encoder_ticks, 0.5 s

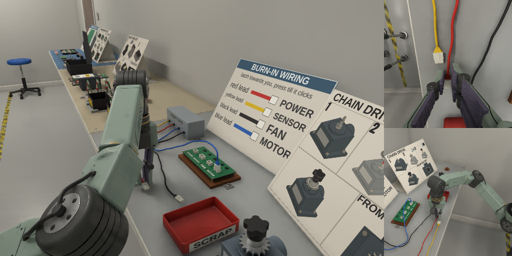R joints 24 116 -71 91 -64 111 -26, 648 204 884, 2 -7 -100, 98 19 0, 12. Torso joints 421. Camera 578 -444 1296, 28 88 -39, 95 -30 0
2324,3372,1243,3085,1318,3306,1756,12,421

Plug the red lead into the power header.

2404,3336,1370,3159,1172,3116,2005,0,421
